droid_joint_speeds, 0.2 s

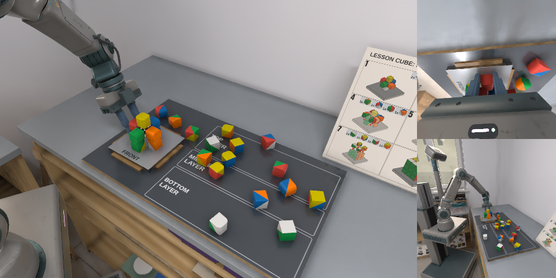R joints -43 25 10 111 -33 57 -49, 401 289 825, 22 -34 -92, 84 54 1, 29. Torso joints 376. Camera 325 -405 1351, 31 70 -65, 92 -40 1

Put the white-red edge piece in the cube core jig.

[0.02, -0.12, 0.00, 0.21, -0.01, -0.08, 0.04, 1.00, 0.000]
